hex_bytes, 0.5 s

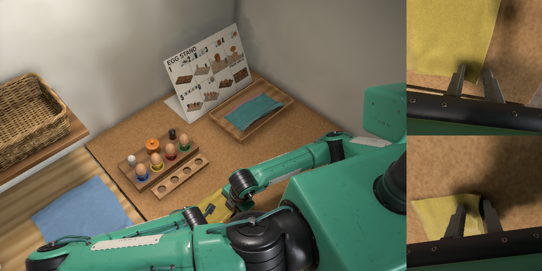R 120 1055 491, -4 100 5, 66 7 -75, 30. L -32 1052 360, -4 100 4, 66 6 -75, 30. Base. Camera 1070, 1 79 62, 100 -1 0

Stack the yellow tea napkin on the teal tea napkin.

80280182C800800800BB0801803823800800800BA8800800800
